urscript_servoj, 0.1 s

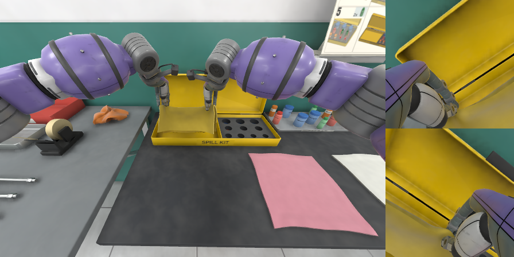R joints 130 25 -89 82 -116 75 -119, 663 -62 154, 2 0 -100, 100 -1 2, 0, tips 18 44 121, 19 61 126, 5 59 125, -12 54 122. L joints 129 32 -86 83 -116 74 -127, 668 111 167, 2 0 -100, -100 1 -2, 0, tips 19 -51 120, 22 -58 126, 5 -52 124, -12 -49 122. Torso joints 338. Base. Head 0 38. Camera 197 0 410, 79 0 -62, 0 -100 0
servoj([2.2701, 0.4423, -1.5600, 1.4279, -2.0330, 1.3025, -2.0856]) # right
rq_move(254) # right
set_thumb([0.018, 0.044, 0.121]) # right
set_index([0.019, 0.061, 0.126]) # right
set_middle([0.005, 0.059, 0.125]) # right
set_ring([-0.012, 0.054, 0.122]) # right
servoj([2.2500, 0.5555, -1.4932, 1.4474, -2.0189, 1.2950, -2.2123]) # left
rq_move(255) # left
set_thumb([0.019, -0.051, 0.120]) # left
set_index([0.022, -0.058, 0.126]) # left
set_middle([0.005, -0.052, 0.124]) # left
set_ring([-0.012, -0.049, 0.122]) # left
set_torso([0.338])
set_base([0.000, 0.000, 0.0000])
set_head([-0.0015, 0.6626])

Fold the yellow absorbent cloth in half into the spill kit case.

rq_move(255) # right
set_thumb([0.022, 0.078, 0.100]) # right
set_index([0.020, 0.034, 0.113]) # right
set_middle([0.005, 0.047, 0.119]) # right
set_thumb([0.021, -0.079, 0.101]) # left
set_index([0.019, -0.030, 0.112]) # left
set_middle([0.005, -0.042, 0.119]) # left
